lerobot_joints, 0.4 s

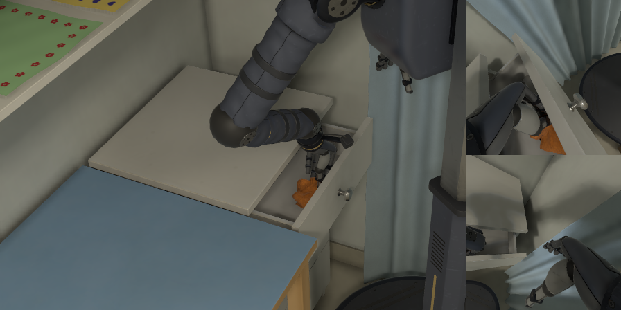R joints -27 8 -40 136 -33 -79 34, 280 -68 930, 0 0 -100, 100 0 0, 96, tips 15 -12 123, 21 106 124, 4 106 125, -13 107 122, -28 104 102. L joints 11 37 -71 90 20 -36 10, 287 129 687, -12 18 -98, -57 79 22, 2, tips 15 -31 125, 22 -48 125, 6 -49 126, -12 -47 122, -28 -49 109. Torso joints 837. Base. Camera -1027 841 1962, 74 -27 -62, -41 -91 -9
{"right_j1.pos": -26.9, "right_j2.pos": 8.3, "right_j3.pos": -40.1, "right_j4.pos": 136.2, "right_j5.pos": -32.7, "right_j6.pos": -79.0, "right_j7.pos": 33.8, "right_grip.pos": 100, "right_thumb_x.pos": 14.9, "right_thumb_y.pos": -12.0, "right_thumb_z.pos": 123.1, "right_index_x.pos": 21.1, "right_index_y.pos": 105.7, "right_index_z.pos": 124.2, "right_middle_x.pos": 3.9, "right_middle_y.pos": 106.3, "right_middle_z.pos": 125.3, "right_ring_x.pos": -12.5, "right_ring_y.pos": 106.7, "right_ring_z.pos": 121.6, "right_little_x.pos": -28.2, "right_little_y.pos": 104.4, "right_little_z.pos": 102.2, "left_j1.pos": 11.2, "left_j2.pos": 37.0, "left_j3.pos": -71.4, "left_j4.pos": 90.3, "left_j5.pos": 20.3, "left_j6.pos": -36.4, "left_j7.pos": 9.9, "left_grip.pos": 3, "left_thumb_x.pos": 15.2, "left_thumb_y.pos": -31.1, "left_thumb_z.pos": 124.5, "left_index_x.pos": 21.5, "left_index_y.pos": -47.9, "left_index_z.pos": 124.9, "left_middle_x.pos": 6.3, "left_middle_y.pos": -49.1, "left_middle_z.pos": 126.3, "left_ring_x.pos": -12.4, "left_ring_y.pos": -46.8, "left_ring_z.pos": 121.7, "left_little_x.pos": -27.8, "left_little_y.pos": -49.1, "left_little_z.pos": 109.4, "t1.pos": 837.3, "forward.pos": 0.0, "left.pos": 0.0, "turn_left.pos": 0.0}

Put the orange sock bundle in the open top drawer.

{"right_j1.pos": -26.9, "right_j2.pos": 8.3, "right_j3.pos": -40.2, "right_j4.pos": 136.2, "right_j5.pos": -32.7, "right_j6.pos": -79.0, "right_j7.pos": 33.8, "right_grip.pos": 100, "right_thumb_x.pos": 14.9, "right_thumb_y.pos": -12.0, "right_thumb_z.pos": 123.1, "right_index_x.pos": 21.1, "right_index_y.pos": 105.6, "right_index_z.pos": 124.3, "right_middle_x.pos": 3.9, "right_middle_y.pos": 106.3, "right_middle_z.pos": 125.3, "right_ring_x.pos": -12.6, "right_ring_y.pos": 106.7, "right_ring_z.pos": 121.6, "right_little_x.pos": -28.2, "right_little_y.pos": 104.3, "right_little_z.pos": 102.2, "left_j1.pos": 16.7, "left_j2.pos": 27.3, "left_j3.pos": -73.4, "left_j4.pos": 80.4, "left_j5.pos": 24.5, "left_j6.pos": -44.9, "left_j7.pos": 7.3, "left_grip.pos": 0, "left_thumb_x.pos": 19.5, "left_thumb_y.pos": -68.1, "left_thumb_z.pos": 108.0, "left_index_x.pos": 18.1, "left_index_y.pos": -27.8, "left_index_z.pos": 115.4, "left_middle_x.pos": 5.3, "left_middle_y.pos": -36.8, "left_middle_z.pos": 119.2, "left_ring_x.pos": -12.3, "left_ring_y.pos": -47.4, "left_ring_z.pos": 121.1, "left_little_x.pos": -27.5, "left_little_y.pos": -49.4, "left_little_z.pos": 109.4, "t1.pos": 837.3, "forward.pos": 0.0, "left.pos": 0.0, "turn_left.pos": 0.0}
